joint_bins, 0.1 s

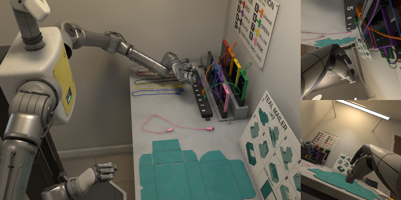R joints -15 68 -70 120 -111 -75 145, 278 -237 98, 84 31 -44, 47 -2 88, 9, tips 17 33 122, 18 68 124, 7 47 81, -11 44 71. L joints 31 53 -53 76 -1 54 -103, 673 220 206, 43 -64 63, 7 72 69, 7, tips 17 -34 122, 18 -68 124, 7 -46 79, -11 -44 71. Torso joints 805. Base. Camera 399 -912 1025, 3 76 -65, 100 -8 -4

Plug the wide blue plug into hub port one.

128 128 128 128 128 128 128 22 128 128 128 128 128 128 128 128 128 128 128 128 137 137 117 126 114 135 135 17 128 128 128 128 128 128 128 128 128 128 128 128 128 128 128 128
